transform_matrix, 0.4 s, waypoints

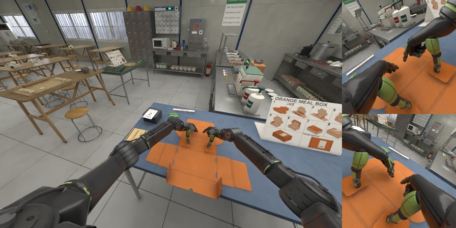R 658 -54 28, 0 30 -96, 94 33 10, 68, tips 17 -9 123, 15 105 124, 6 43 75, -10 40 66, -21 39 59. L 653 39 29, -1 -30 -95, -94 34 -10, 96, tips 16 8 123, 21 -106 124, 4 -106 125, -13 -107 122, -28 -104 102. Base. Camera 106 25 625, 76 23 -61, 29 -96 0
right matrix: -0.347 0.938 -0.003 0.658 0.896 0.332 0.296 -0.054 0.279 0.100 -0.955 0.028; gripper: 0.068; thumb: 0.017 -0.009 0.123; index: 0.015 0.105 0.124; middle: 0.006 0.043 0.075; ring: -0.010 0.040 0.066; little: -0.021 0.039 0.059
left matrix: -0.351 -0.936 -0.007 0.653 -0.892 0.337 -0.302 0.039 0.285 -0.100 -0.953 0.029; gripper: 0.096; thumb: 0.016 0.008 0.123; index: 0.021 -0.106 0.124; middle: 0.004 -0.106 0.125; ring: -0.013 -0.107 0.122; little: -0.028 -0.104 0.102
base: 0.000 0.000 0.000

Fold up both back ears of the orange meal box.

right matrix: -0.367 0.930 0.009 0.656 0.893 0.350 0.284 -0.057 0.261 0.112 -0.959 0.030; thumb: 0.015 -0.008 0.123; index: 0.015 0.106 0.124; ring: -0.010 0.040 0.067
left matrix: -0.370 -0.929 0.001 0.650 -0.888 0.353 -0.296 0.042 0.274 -0.110 -0.955 0.032; thumb: 0.016 0.007 0.124
